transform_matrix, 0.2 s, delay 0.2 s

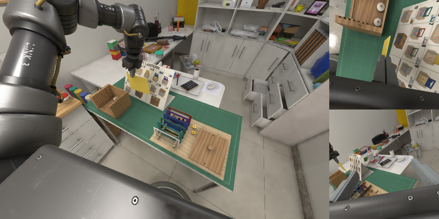R 413 -438 383, 83 56 -7, 54 -83 -15, 110. L 616 386 284, 6 30 -95, 98 -19 1, 1. Base. Head 18 49. Camera 124 24 644, 62 20 -76, 31 -95 0
right matrix: 0.139 0.543 0.828 0.413 -0.084 -0.827 0.556 -0.438 0.987 -0.147 -0.069 0.383; gripper: 0.110
left matrix: 0.180 0.981 0.065 0.616 0.935 -0.192 0.299 0.386 0.306 0.007 -0.952 0.284; gripper: 0.001
base: 0.000 0.000 0.000
head: 0.317 0.861

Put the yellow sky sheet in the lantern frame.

right matrix: 0.139 0.542 0.829 0.413 -0.084 -0.827 0.555 -0.438 0.987 -0.147 -0.070 0.383
left matrix: 0.176 0.983 0.054 0.597 0.940 -0.184 0.287 0.494 0.292 0.000 -0.956 0.293; gripper: 0.000
head: 0.316 0.861
